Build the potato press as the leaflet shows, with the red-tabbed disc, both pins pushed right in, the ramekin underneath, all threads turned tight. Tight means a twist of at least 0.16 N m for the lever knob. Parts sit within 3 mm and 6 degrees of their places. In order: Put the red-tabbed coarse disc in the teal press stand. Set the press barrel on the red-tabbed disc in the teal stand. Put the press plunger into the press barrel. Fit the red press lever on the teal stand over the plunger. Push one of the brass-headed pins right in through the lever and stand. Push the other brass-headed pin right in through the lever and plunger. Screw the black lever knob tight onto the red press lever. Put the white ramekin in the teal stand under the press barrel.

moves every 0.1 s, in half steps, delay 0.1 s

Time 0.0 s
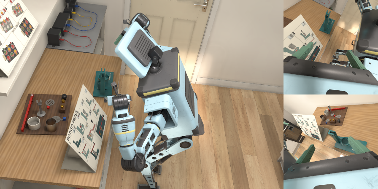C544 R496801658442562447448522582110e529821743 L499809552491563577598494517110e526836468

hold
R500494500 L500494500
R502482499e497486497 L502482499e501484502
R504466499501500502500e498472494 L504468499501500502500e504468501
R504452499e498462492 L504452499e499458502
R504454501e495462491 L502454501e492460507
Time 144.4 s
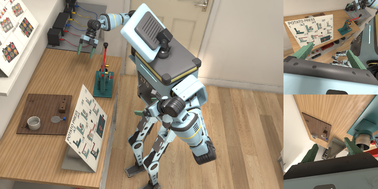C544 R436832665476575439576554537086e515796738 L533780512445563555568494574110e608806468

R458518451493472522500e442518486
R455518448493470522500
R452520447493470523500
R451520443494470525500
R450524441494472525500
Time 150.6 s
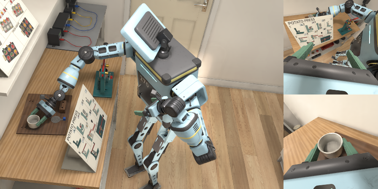C544 R374873554438540432426500567071e445811646 L533780512445563555568494573110e608806468

R499428503
R501442502
R500456500
R500470500
R500486500
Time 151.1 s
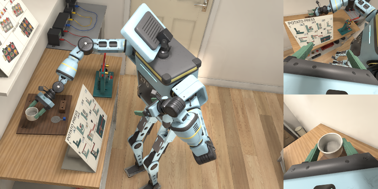C544 R375857554438540432426500567071e444796648 L533780512445563555568494573110e608806468

hold
hold
hold
B498498500
B496495499
B493492497
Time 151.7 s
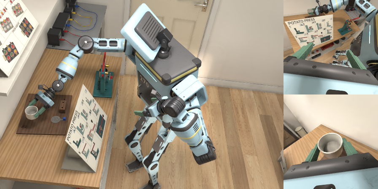C544 R374855554438540432426500567071e444794648 L533781512445563555568494573110e608806468

B490488496
B488485496
B485481495
B482478494
B480476493
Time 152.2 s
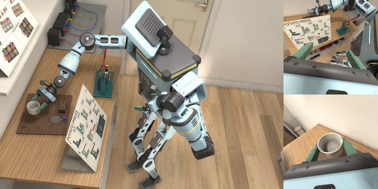C544 R375855565437540433427500568071e446794659 L533781521446563556569494573110e608806476

R501498502 B478473493
B476471492
B474469491
B472466490
B471464490
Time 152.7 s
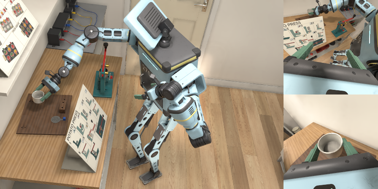C544 R376855590435540435429500570071e450795681 L533780541448563558571494571110e606806494

B470463490
B469462489
B468462489
B467461489
B467461489
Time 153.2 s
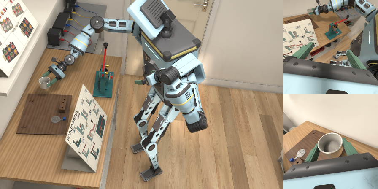C544 R379855623433540438432500573071e456795711 L533780568450563560573494568110e605806518

B468461489
B469462489
B469462489
B469463490
B470464490
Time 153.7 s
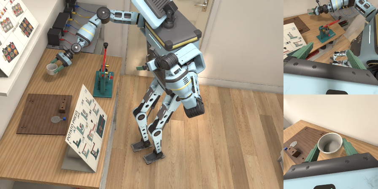C544 R383855658430540440435500576071e464795742 L535780596453563562576494565110e605806544

B472466490
B474468491
B475470492
B477472492
B479475493
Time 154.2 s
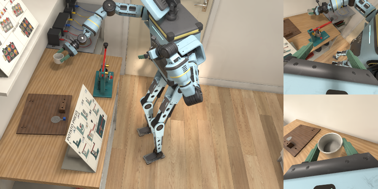C544 R388855687428540443438500578071e472795769 L538780621455563563578494562110e606806565

B482478494
B484481495
B487484495
B490487496
B492490497
